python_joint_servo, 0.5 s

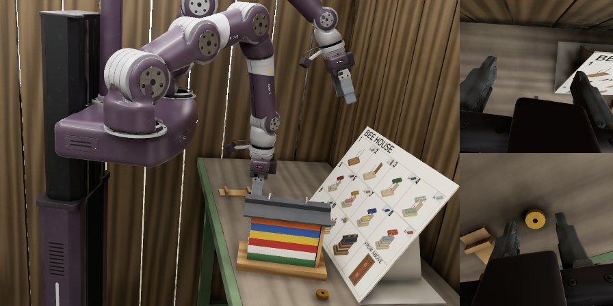R joints -48 62 0 102 -1 16 49, 330 112 35, 0 0 -100, 0 -100 0, 46. L joints 6 22 4 100 0 28 1, 551 240 328, 42 4 -91, 11 -99 0, 94. Torso joints 818. Base. Camera 321 -1108 555, -6 95 -31, 99 9 9
right.servo_j([-0.842, 1.077, 0.007, 1.784, -0.018, 0.271, 0.855])
right.gripper.move(0.046)
left.servo_j([0.099, 0.380, 0.078, 1.752, -0.007, 0.495, 0.018])
left.gripper.move(0.094)
torso.move(0.818)
base.move(0.000, 0.000, 0.000)

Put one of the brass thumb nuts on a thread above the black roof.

right.servo_j([-0.842, 1.125, 0.017, 1.745, -0.022, 0.248, 0.858])
